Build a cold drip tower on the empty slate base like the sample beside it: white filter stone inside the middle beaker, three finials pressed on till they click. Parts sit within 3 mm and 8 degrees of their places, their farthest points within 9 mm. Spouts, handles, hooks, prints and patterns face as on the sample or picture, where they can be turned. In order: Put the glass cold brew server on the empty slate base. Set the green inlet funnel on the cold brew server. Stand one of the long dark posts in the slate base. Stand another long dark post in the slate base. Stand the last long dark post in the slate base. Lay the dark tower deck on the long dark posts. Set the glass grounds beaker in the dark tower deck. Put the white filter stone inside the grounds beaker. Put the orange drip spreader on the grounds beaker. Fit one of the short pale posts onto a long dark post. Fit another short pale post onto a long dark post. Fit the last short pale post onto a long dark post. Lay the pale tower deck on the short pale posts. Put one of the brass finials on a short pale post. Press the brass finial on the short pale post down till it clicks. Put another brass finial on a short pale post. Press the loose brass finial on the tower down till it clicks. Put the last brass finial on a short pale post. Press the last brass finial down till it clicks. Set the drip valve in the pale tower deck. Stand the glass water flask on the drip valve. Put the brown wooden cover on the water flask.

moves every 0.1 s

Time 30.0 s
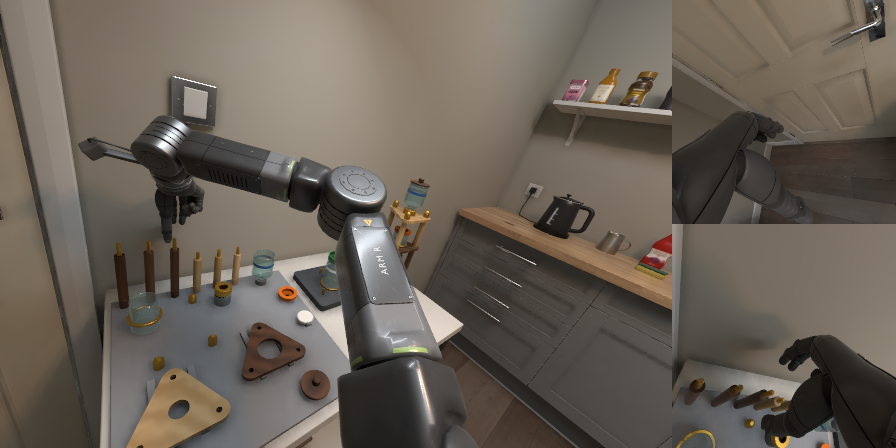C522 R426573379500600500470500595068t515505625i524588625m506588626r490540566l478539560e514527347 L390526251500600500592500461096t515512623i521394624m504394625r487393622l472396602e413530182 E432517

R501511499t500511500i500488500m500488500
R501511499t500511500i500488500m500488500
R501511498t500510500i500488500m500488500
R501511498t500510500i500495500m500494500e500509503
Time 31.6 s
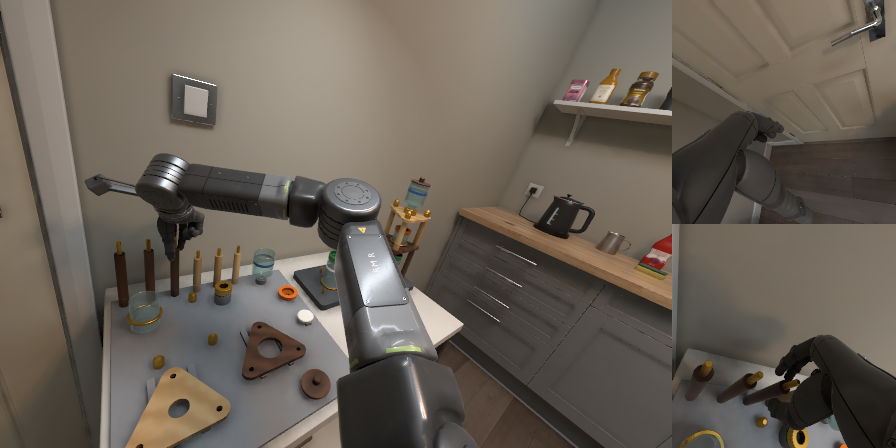C522 R427587379500600500471500596028t515526624i523568626m506569625r490540566l479539560e514533349 L391526251500600500592500461096t515512623i521394624m504394625r487393622l472396602e413530182 E432517

Rt501507500i499497500
Rt500504500i500497500m499496500
Ri500497500m499496501
Ri500497500
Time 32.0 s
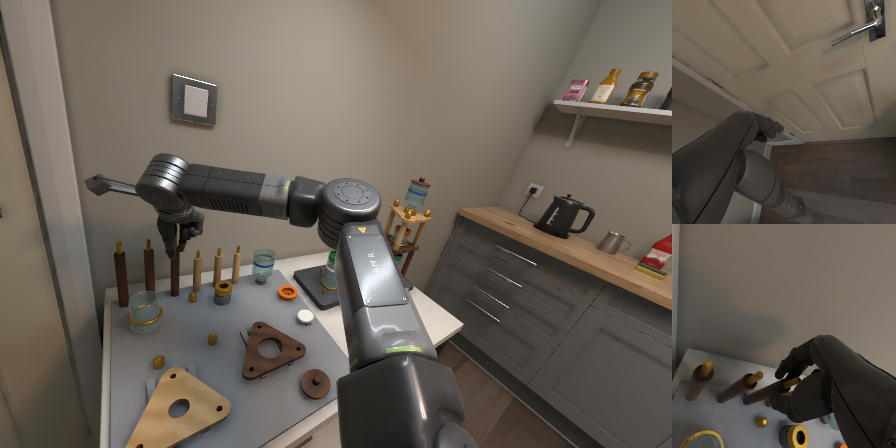C522 R427587379500600500471500596015t516533624i522564626m504563626r490540566l479539560e514533349 L391526251500600500592500461096t515512623i521394624m504394625r487393622l472396602e413530182 E432517

Ri500497500m500496500
Ri500497500m500495500
Ri500497500m500495499
Rt500502500i500497500m500495499
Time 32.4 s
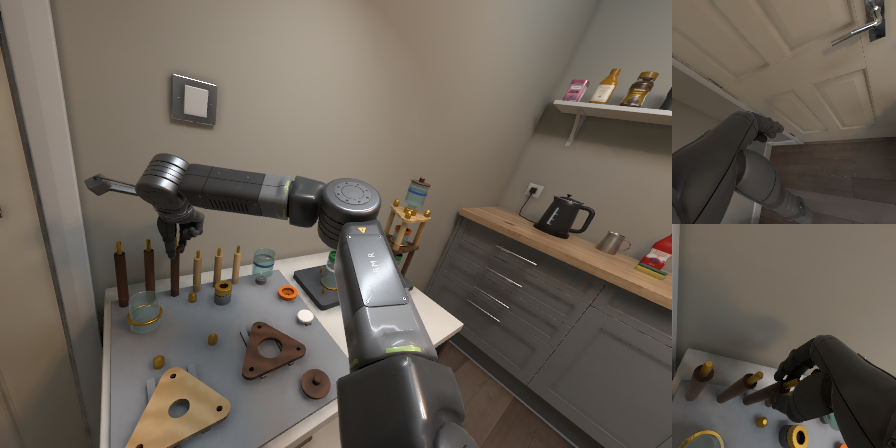C522 R427587379500600500471500596012t516532625i522561626m504559627r490540566l479539560e514533349 L391526251500600500592500461096t515512623i521394624m504394625r487393622l472396602e413530182 E432517

Rt500504499i499497500m501494498
Rt500505499i499497500
Rt500507498i499497500
R501497499t499509498i500497500
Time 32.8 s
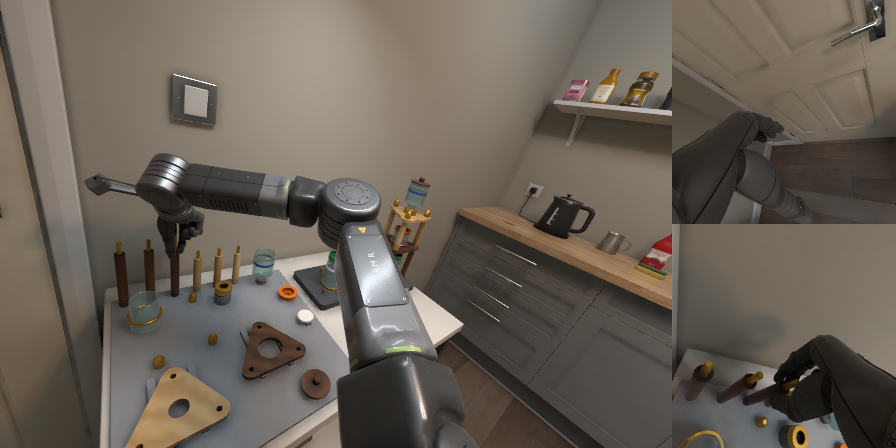C522 R427587379500600500471500596011t516532625i521559626m504558627r490540566l479539560e514533349 L391526251500600500592500461096t515512623i521394624m504394625r487393622l472396602e413530182 E432517

R501490499t499510497
R502482498
R509476493
R519474489
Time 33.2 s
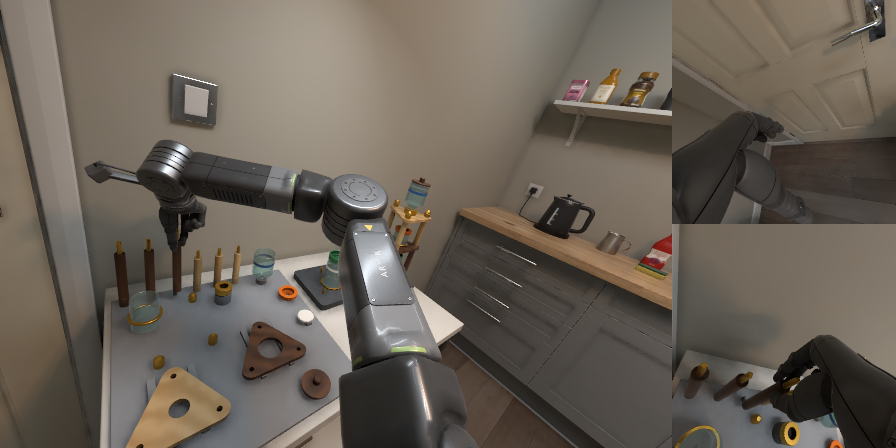C522 R430580377500600500471500596010t516534625i522559627m504558627r490540566l479539560e516530349 L391526251500600500592500461096t515512623i521394624m504394625r487393622l472396602e413530182 E432517

R533475490
R544478494
R551483499500500500500
R553487503
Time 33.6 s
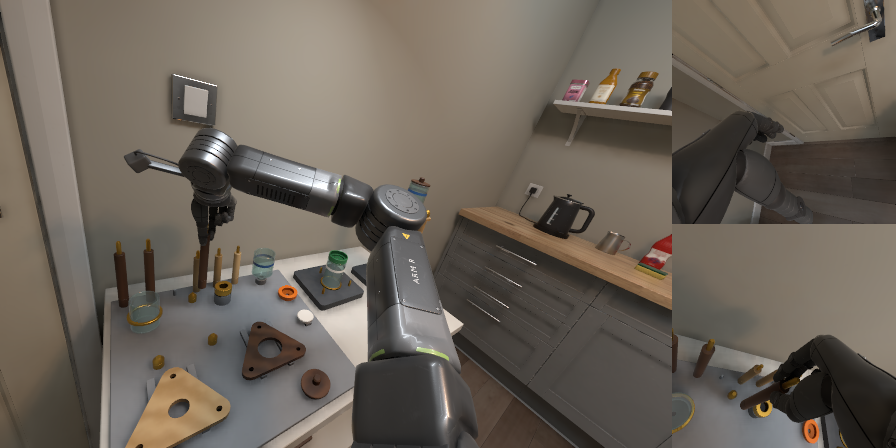C522 R448572376499600501471499596010t516534624i522559627m504558627r490540566l479539560e532532351 L391526251500600500592500461096t515512623i521394624m504394625r487393622l472396602e413530182 E432517

R553491506501500500500
R553492508
R554494511
R553495512500500500500
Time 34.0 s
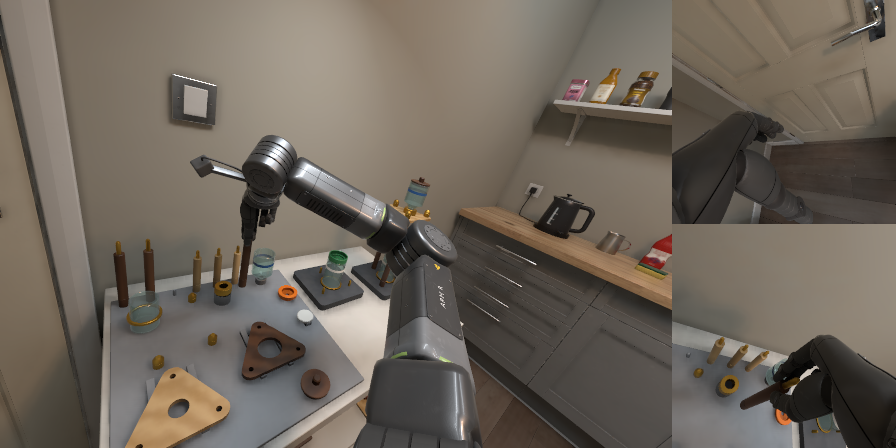C522 R469569380498600502471498596010t516534624i522559627m504558627r490540566l479539560e551544352 L390526251500600500592500461096t515512623i521394624m504394625r487393622l472396602e413530182 E432517

R553497514
R553497515
R553498516e522542492
R552499517501500500500e518539490
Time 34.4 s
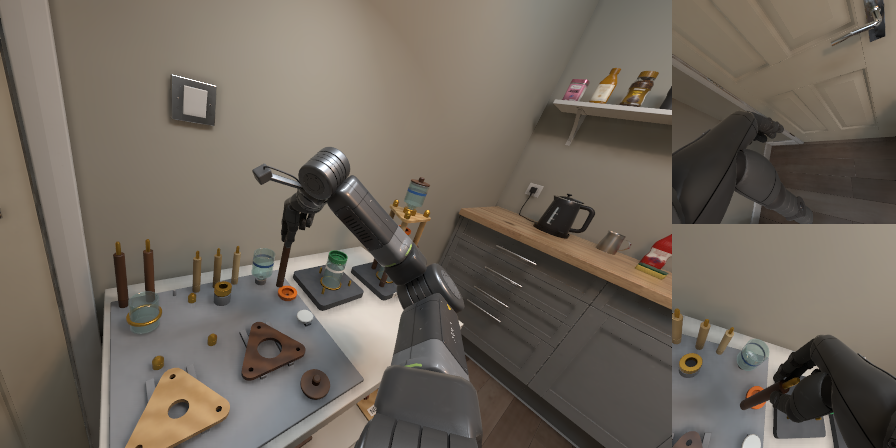C522 R491569387498600502471498596010t516534624i522559627m504558627r490540566l479539560e562564350 L390526251500600500592500461096t515512623i521394624m504394625r487393622l472396602e413530182 E432517

R552499519e516535489
R551500519e513531489
R551501521501500499500
R550502522
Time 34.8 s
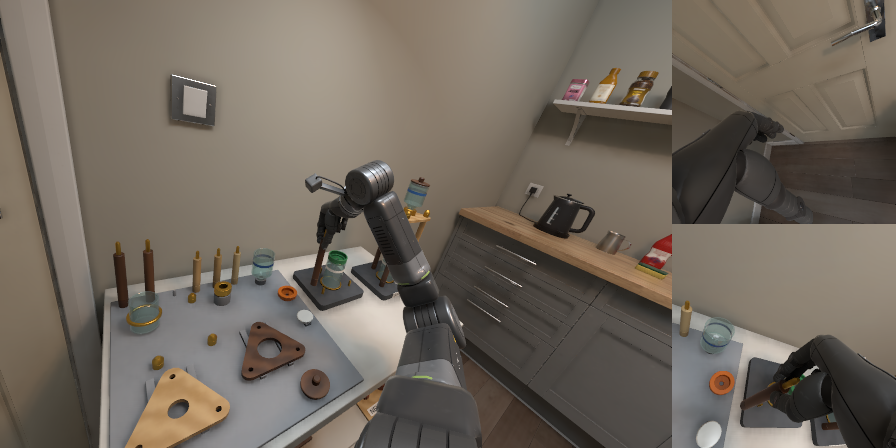C522 R512570396497600503471496596010t516534624i522559627m504558627r490540566l479539560e568577345 L390526251500600500592500461096t515512623i521394624m504394625r487393622l472396602e413530182 E432517

R549503523501500500500
R547503524
R545504527
R542505530501500500500
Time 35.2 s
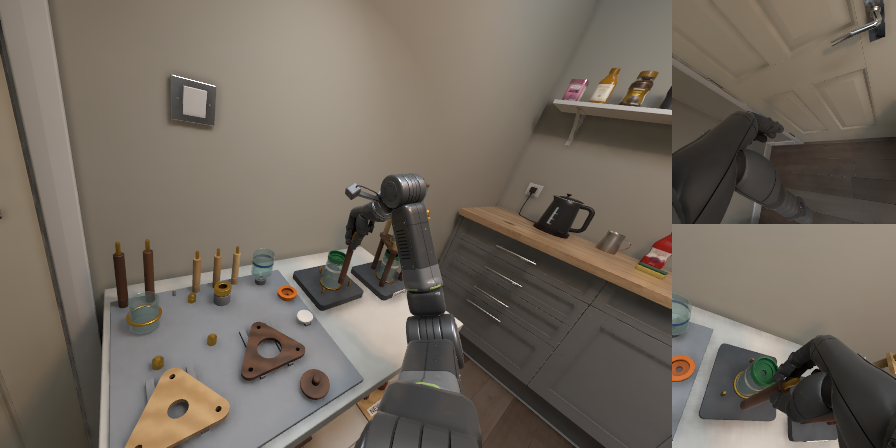C522 R531572407497600503471496595010t516534624i522559627m504558627r490540566l479539560e570583342 L390526251500600500592500461096t515512623i521394624m504394625r487393622l472396602e412530182 E432517

R533508532
R522508531
R509507522
R500506513
